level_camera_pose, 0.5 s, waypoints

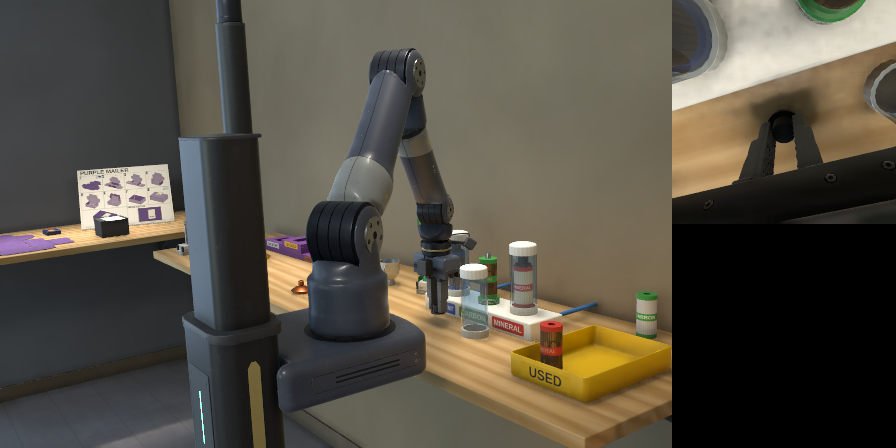R 209 463 1583, 0 100 0, 54 0 -84, 21. Base. Camera 503, -1 16 99, 100 5 0
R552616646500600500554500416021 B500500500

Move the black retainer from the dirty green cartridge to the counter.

R552622646500600501554500416000
